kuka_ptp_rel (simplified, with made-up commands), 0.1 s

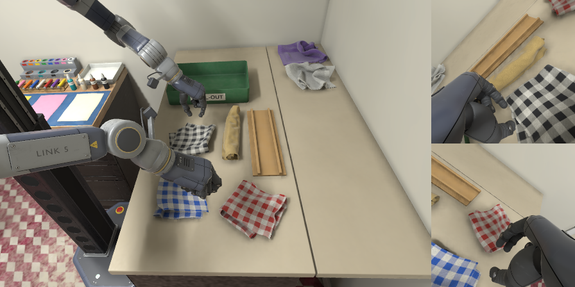R joints 65 75 -114 96 45 -38 53, 512 -251 127, -1 10 -99, 100 6 -1, 32, tips 15 23 125, 24 70 126, 6 70 125, -10 41 66, -22 40 59. L joints 54 38 -102 99 10 -64 48, 465 102 76, -1 0 -100, -99 15 1, 12, tips 15 -27 125, 16 -65 125, 6 -44 74, -10 -40 66, -21 -39 59. Torso joints 807. Base. Camera 602 -631 641, -8 71 -70, 100 4 -7

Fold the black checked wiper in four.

R: GRIP(32.1)
L: PTP_REL {A1 1.51, A2 0.12, A3 -1.35, A4 0.50, A5 -0.18, A6 0.72, A7 -0.36}
L: GRIP(12.9)
